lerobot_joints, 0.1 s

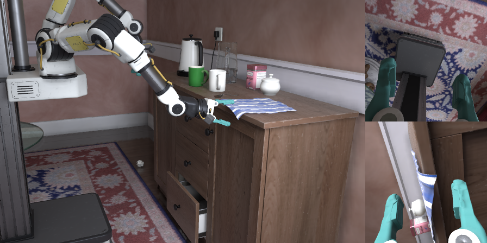R joints 65 74 35 88 133 41 76, 591 -469 808, 97 -14 -19, -20 -7 -98, 62. L joints -23 18 1 114 -1 47 24, 402 26 895, 0 0 -100, 0 -100 0, 72. Torso joints 572. Camera -13 -1481 1109, 38 88 -28, 92 -39 1
{"right_j1.pos": 64.8, "right_j2.pos": 73.6, "right_j3.pos": 34.9, "right_j4.pos": 88.2, "right_j5.pos": 132.9, "right_j6.pos": 41.0, "right_j7.pos": 75.6, "right_grip.pos": 86, "left_j1.pos": -22.8, "left_j2.pos": 18.5, "left_j3.pos": 1.3, "left_j4.pos": 114.1, "left_j5.pos": -0.5, "left_j6.pos": 47.4, "left_j7.pos": 24.4, "left_grip.pos": 100, "t1.pos": 572.1}

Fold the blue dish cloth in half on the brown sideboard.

{"right_j1.pos": 67.0, "right_j2.pos": 80.5, "right_j3.pos": 37.8, "right_j4.pos": 83.9, "right_j5.pos": 128.2, "right_j6.pos": 44.0, "right_j7.pos": 79.5, "right_grip.pos": 86, "left_j1.pos": -22.8, "left_j2.pos": 18.5, "left_j3.pos": 1.3, "left_j4.pos": 114.3, "left_j5.pos": -0.5, "left_j6.pos": 47.3, "left_j7.pos": 24.3, "left_grip.pos": 100, "t1.pos": 572.8}
